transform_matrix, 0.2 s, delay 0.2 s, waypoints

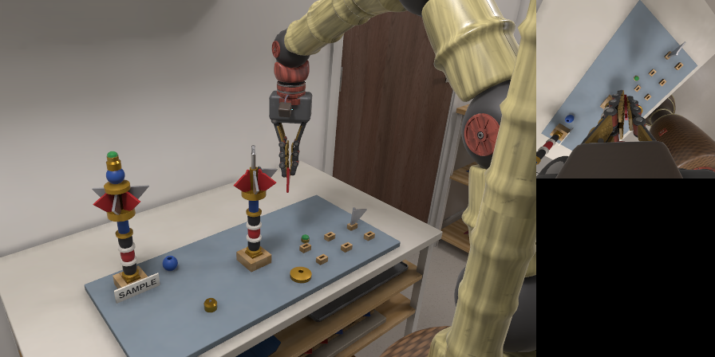R 621 -84 1008, -2 0 -100, -68 -73 1, 4. Base. Camera -172 520 1471, 74 -51 -44, -56 -83 1
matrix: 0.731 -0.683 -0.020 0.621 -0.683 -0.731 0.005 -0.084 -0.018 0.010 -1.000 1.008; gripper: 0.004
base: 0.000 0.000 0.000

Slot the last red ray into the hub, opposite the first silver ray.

matrix: 0.877 -0.480 -0.007 0.654 -0.480 -0.877 0.003 -0.009 -0.007 0.001 -1.000 1.049; gripper: 0.000
